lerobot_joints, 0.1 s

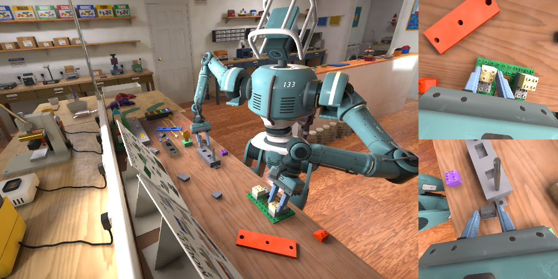R joints 58 132 -118 135 -46 25 -104, 143 -362 23, 38 47 -80, 79 -62 1, 39. L joints 49 45 -61 122 -125 87 36, 419 138 47, 27 -17 -95, -50 -86 1, 34. Torso joints 439. Base. Camera 983 290 583, -72 -53 -45, -57 82 -6
{"right_j1.pos": 58.5, "right_j2.pos": 131.6, "right_j3.pos": -118.1, "right_j4.pos": 134.5, "right_j5.pos": -46.3, "right_j6.pos": 25.2, "right_j7.pos": -103.7, "right_grip.pos": 36, "left_j1.pos": 49.0, "left_j2.pos": 45.3, "left_j3.pos": -61.0, "left_j4.pos": 122.1, "left_j5.pos": -125.5, "left_j6.pos": 86.9, "left_j7.pos": 35.8, "left_grip.pos": 31, "t1.pos": 438.9, "forward.pos": 0.0, "left.pos": 0.0, "turn_left.pos": 0.0}

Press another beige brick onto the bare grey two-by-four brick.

{"right_j1.pos": 58.2, "right_j2.pos": 131.4, "right_j3.pos": -117.9, "right_j4.pos": 134.6, "right_j5.pos": -46.5, "right_j6.pos": 25.0, "right_j7.pos": -103.4, "right_grip.pos": 0, "left_j1.pos": 48.9, "left_j2.pos": 45.2, "left_j3.pos": -61.1, "left_j4.pos": 122.0, "left_j5.pos": -125.6, "left_j6.pos": 86.9, "left_j7.pos": 35.8, "left_grip.pos": 41, "t1.pos": 439.0, "forward.pos": -0.1, "left.pos": 0.2, "turn_left.pos": 0.0}
